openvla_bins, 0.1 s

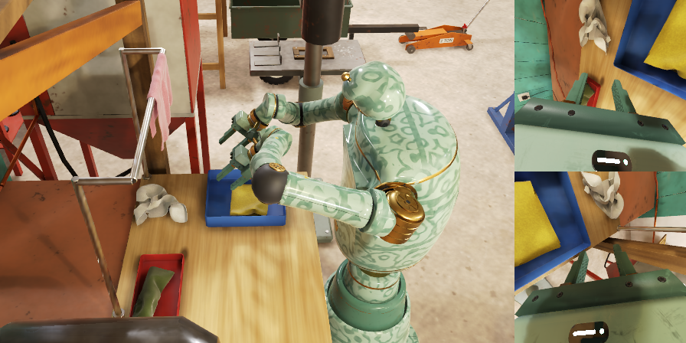R -92 -86 1661, -69 55 48, -73 -51 -46, 46. L -90 29 1531, -69 54 48, 72 51 46, 45. Base. Camera 1235, 0 -75 -66

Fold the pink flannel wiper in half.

122 124 125 128 120 137 108 121 126 124 128 120 137 112 128 128 128
